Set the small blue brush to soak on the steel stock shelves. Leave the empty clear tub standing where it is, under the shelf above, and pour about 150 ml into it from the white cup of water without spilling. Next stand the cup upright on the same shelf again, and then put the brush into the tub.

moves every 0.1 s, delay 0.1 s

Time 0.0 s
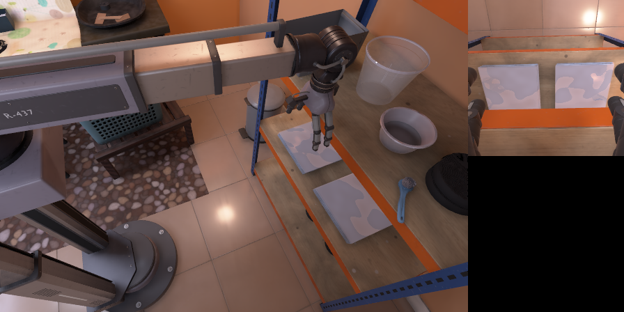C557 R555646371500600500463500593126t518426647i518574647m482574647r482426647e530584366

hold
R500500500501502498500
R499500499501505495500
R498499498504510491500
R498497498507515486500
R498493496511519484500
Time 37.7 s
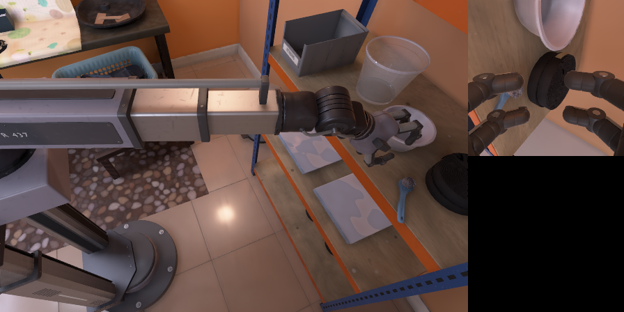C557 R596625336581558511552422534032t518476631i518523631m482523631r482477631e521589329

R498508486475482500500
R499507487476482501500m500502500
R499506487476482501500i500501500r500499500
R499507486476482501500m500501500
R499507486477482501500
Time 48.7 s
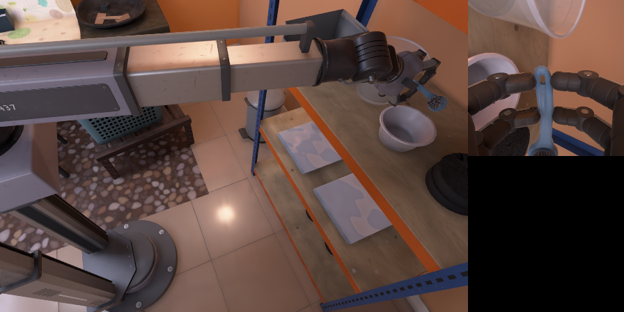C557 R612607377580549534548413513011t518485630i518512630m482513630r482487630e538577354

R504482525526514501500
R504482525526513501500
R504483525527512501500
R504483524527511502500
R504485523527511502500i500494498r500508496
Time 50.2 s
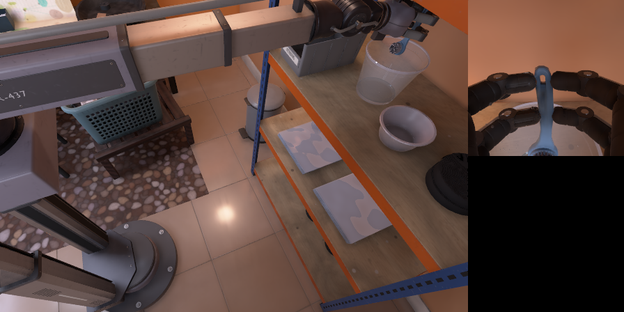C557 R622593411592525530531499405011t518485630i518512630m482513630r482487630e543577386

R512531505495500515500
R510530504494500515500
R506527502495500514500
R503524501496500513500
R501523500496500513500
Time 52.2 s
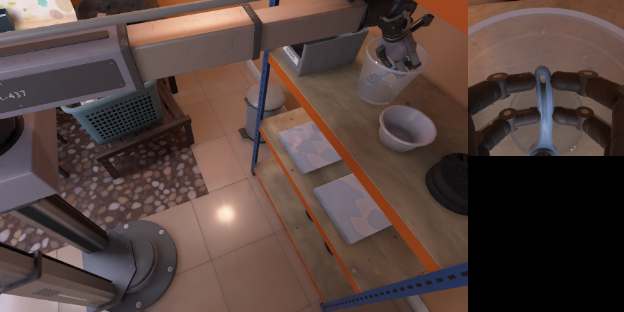C557 R626628413554582518531500405011t518485630i518512630m482513630r482487630e569578394

R500517500e500516501
R500521500e500521500
R500519500e500520500
R500513500e500513500
hold
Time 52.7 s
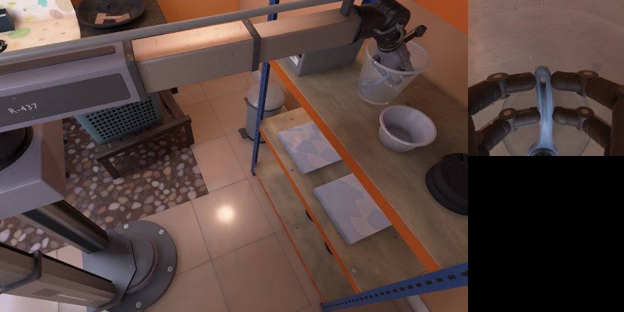C557 R626637413554582518531500405011t518485630i518512630m482513630r482487630e569587394

hold
hold
hold
Rt500503499i500495497m500494497r500507497
Rt500501500i500498499m500498499r500503499
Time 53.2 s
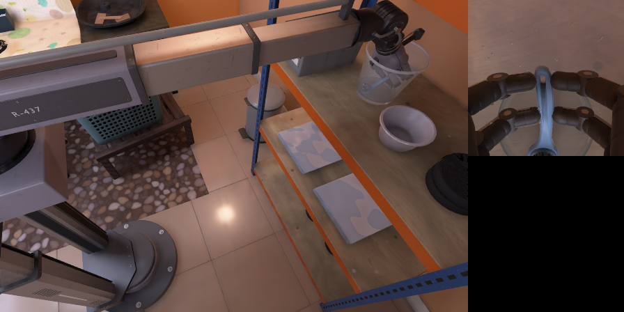C557 R626637413554582518531500405011t518485630i518512630m482513630r482487630e569587394

Rt500499500i500501500m500501500r500499500
hold
Rt500498500i500502500m500502500r500498500
Rt500498500i500502500r500498500
Rm500502500
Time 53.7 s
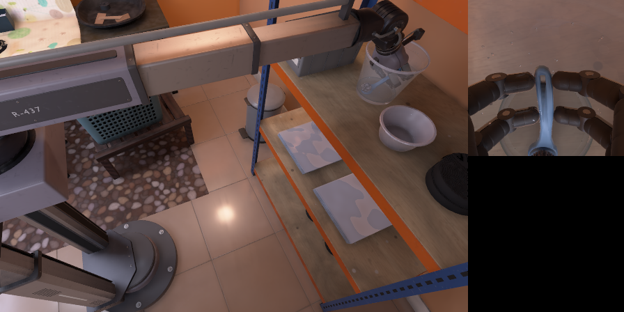C557 R626637413554582518531500405014t518483630i518513631m482515630r482485630e569587394

Ri500504500r500498500
Rt500501500
Rt500501500m500501500
hold
hold
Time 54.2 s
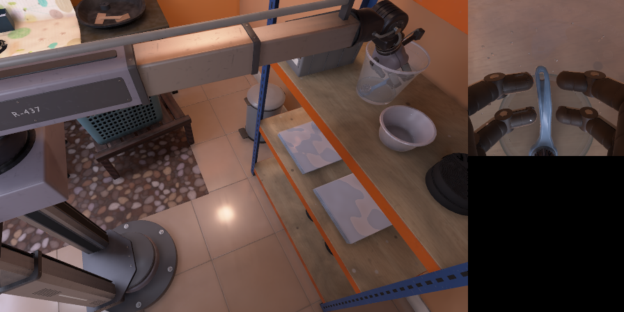C557 R626637413554582518531500405019t518483630i518517631m482517630r482483630e569587394

hold
R500498500
R500492500e500492500
R500483500e499484500
R500478500e499479500
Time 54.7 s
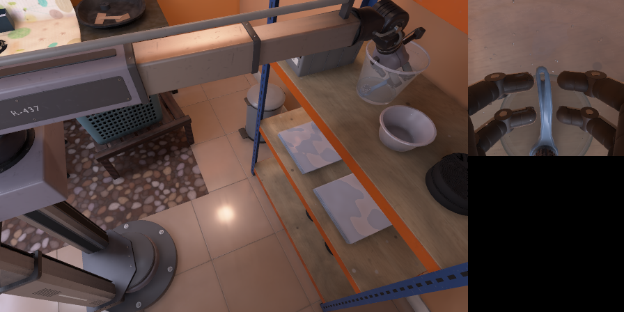C557 R626635413554582518531500405019t518483630i518518631m482517630r482483630e569583394

R500479500e500479500
R500484500t500500501e500484500
R500493500e500493500
hold
hold
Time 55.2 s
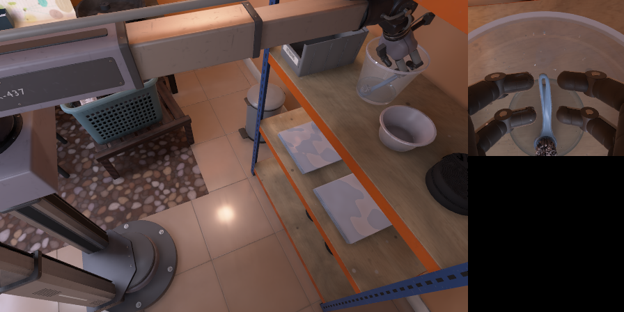C557 R626627413554582518531500405019t518483631i518518631m482517630r482483630e569576394

R500496500501500497500t500494500i500505500m500506500r500494500
R499491500502500493500t500489500i500511500m500511500r500489500
R498484499504500489500t500485502i500516503m500516503r500484503
R497478499505500485500t500485507i500518510m500518510r500482510
R497474499505500483500t500488510i500514511m500513511r500487511
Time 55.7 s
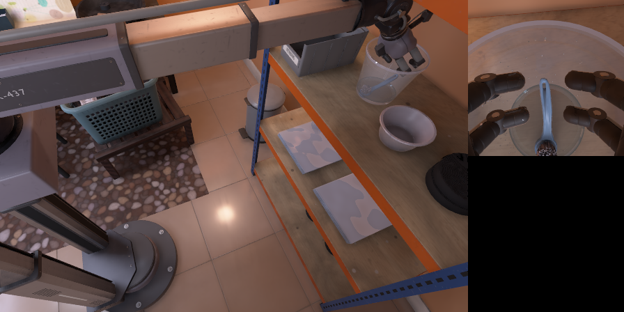C557 R626622413564574521531500405044t519470632i518530633m482529632r482471632e561576392

R497471499506500483500i500508507m500508507r500492507
R495470498506499483500
R489470496506499483500t500497502m500501501r500499501
R475476491504500488500t500499501
R461486486502500493500
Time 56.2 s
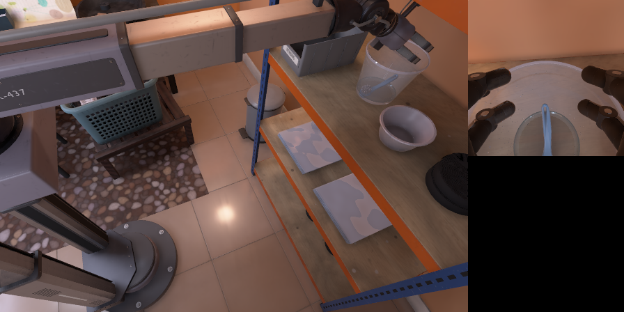C557 R622606412583548527532500405065t519460642i518541642m482541642r482459642e545576386

R453491483502500495500t500502499
R452495483t500500499
R451496483501500498500
R452495483501500498500t500499500
R455496484500500498500
